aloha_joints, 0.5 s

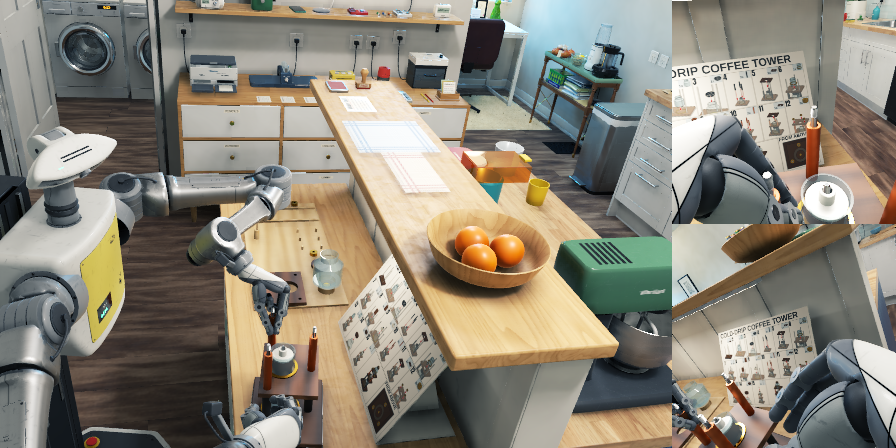R joints 20 69 3 88 -53 77 -169, 524 -361 1090, -29 82 -50, 94 33 0, 19, tips 16 33 134, 25 69 135, 6 68 135, -11 69 131. L joints 83 40 -74 140 40 -92 139, 509 -72 1021, 12 -50 -86, -98 -20 -2, 0, tips 17 -45 135, 18 -57 136, 7 -49 67, -11 -47 61. Torso joints 641. Base. Camera 591 -1080 1888, 3 86 -50, 100 1 8
[1.456, 0.689, -1.295, 2.451, 0.704, -1.610, 2.427, 0.00, 0.017, -0.045, 0.135, 0.018, -0.057, 0.136, 0.007, -0.049, 0.067, -0.011, -0.047, 0.061, 0.353, 1.206, 0.051, 1.539, -0.919, 1.351, -2.946, 0.18, 0.016, 0.033, 0.134, 0.025, 0.069, 0.135, 0.006, 0.068, 0.135, -0.011, 0.069, 0.131, 0.641, 0.000, 0.000, 0.000]

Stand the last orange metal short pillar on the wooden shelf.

[1.466, 0.684, -1.285, 2.448, 0.718, -1.616, 2.427, 0.00, 0.017, -0.040, 0.135, 0.018, -0.061, 0.136, 0.007, -0.049, 0.067, -0.011, -0.047, 0.061, 0.350, 1.206, 0.054, 1.540, -0.917, 1.351, -2.948, 0.19, 0.016, 0.033, 0.134, 0.025, 0.068, 0.136, 0.006, 0.068, 0.135, -0.011, 0.069, 0.131, 0.641, 0.000, 0.000, 0.000]
